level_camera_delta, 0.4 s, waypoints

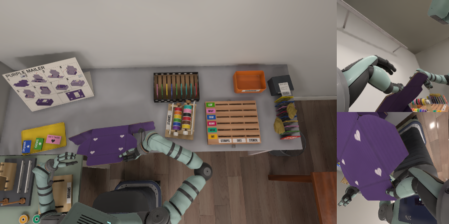R -248 1124 82, -97 -10 -24, 1 91 -42, 0, tips 14 33 104, 14 43 104, 5 43 104. L -479 1118 70, 98 17 10, -10 88 -46, 36, tips 12 -15 104, 18 -63 105, 4 -64 105. Base. Camera 2206, -1 96 27, 100 1 0

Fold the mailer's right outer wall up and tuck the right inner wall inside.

R500501499501500500500t502521491i502487494m499494498 L500500500500500500501t500500500i500500500m500500500 B500500500
